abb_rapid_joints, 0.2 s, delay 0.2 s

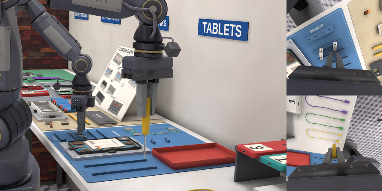R joints 41 -2 22 94 -18 82 -123, 348 -402 1075, 0 0 -100, -96 -27 0, 15. L joints -7 20 -5 119 -26 45 -8, 380 214 879, 0 0 -100, 49 87 0, 9. Torso joints 470. Base. Camera -86 -1355 1301, 40 90 -18, 92 -40 4
T_ROB_R: MoveAbsJ [40.6,-2.2,21.8,93.6,-18.4,81.9,-122.8], vmax, fine, tool0;
T_ROB_R: g_MoveTo 14.9;
T_ROB_L: MoveAbsJ [-7.3,20.2,-5.1,119.2,-26.5,44.9,-7.6], vmax, fine, tool0;
T_ROB_L: g_MoveTo 9.5;
Set_torso [470.3];
Set_base [0.0,0.0,0.0];

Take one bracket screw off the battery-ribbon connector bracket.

T_ROB_R: g_MoveTo 0.0;
T_ROB_L: MoveAbsJ [-6.9,21.2,-5.5,119.7,-27.0,43.3,-7.4], vmax, fine, tool0;
T_ROB_L: g_MoveTo 9.8;
Set_base [-0.1,0.1,0.0];
